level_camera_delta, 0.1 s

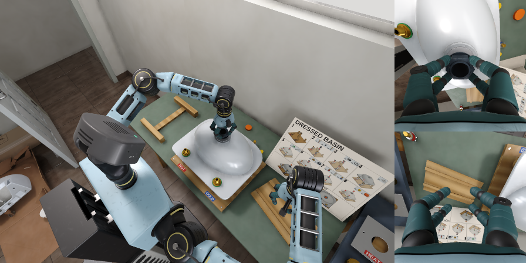R 265 762 212, 0 100 0, -78 0 63, 33, tips 18 -25 131, 19 25 131, -19 24 131, -19 -25 131. L 65 749 532, 0 100 0, 92 0 40, 28, tips 19 22 130, 19 -23 131, -19 -23 131, -19 22 131. Base. Camera 1013, -6 81 58, 100 7 0

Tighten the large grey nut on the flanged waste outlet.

R500500500500500500501t500500500i500500500m500500500r500500500 L500500501501575499486t500475489i500540477m500539477r500461477 B500500500
